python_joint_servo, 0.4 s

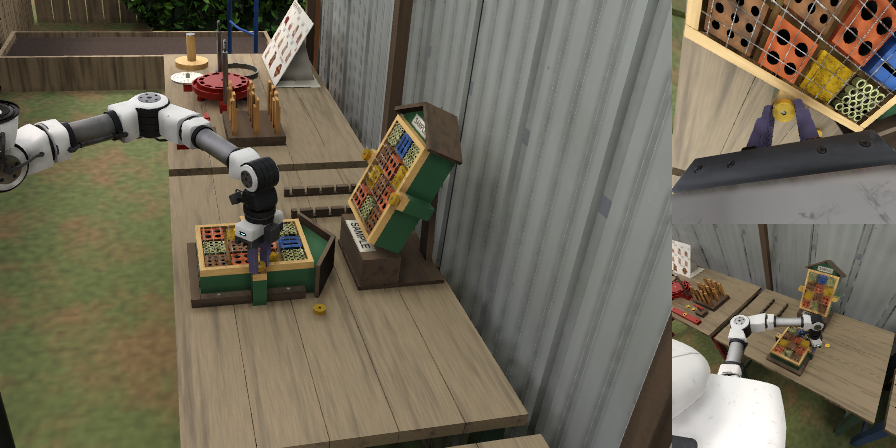R joints -14 93 94 96 88 86 168, 685 -297 865, 0 0 -100, 93 36 0, 29. Torso joints 616. Base. Camera 37 -1408 1730, 53 68 -51, 81 -58 6
arm.servo_j([-0.245, 1.617, 1.634, 1.668, 1.528, 1.503, 2.924])
arm.gripper.move(0.029)
torso.move(0.616)
base.move(0.000, 0.000, 0.000)

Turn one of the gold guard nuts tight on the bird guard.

arm.servo_j([-0.245, 1.617, 1.634, 1.668, 1.528, 1.503, 2.923])
arm.gripper.move(0.044)
